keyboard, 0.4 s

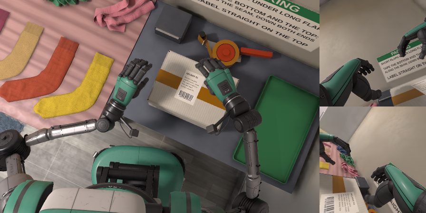R 136 955 221, -29 83 48, -41 -56 72, 53, tips 15 13 124, 21 82 125, 4 79 125, -12 79 122, -28 83 110. L -53 980 232, 57 45 68, -13 87 -47, 60, tips 15 -9 124, 21 -84 125, 4 -84 125, -13 -85 122, -27 -87 110. Base. Camera 1199, -1 99 12, 100 1 0

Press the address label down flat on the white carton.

R> d4 r53 s20 z7 ring 0 2 0 little 0 2 0 L> s1 x1
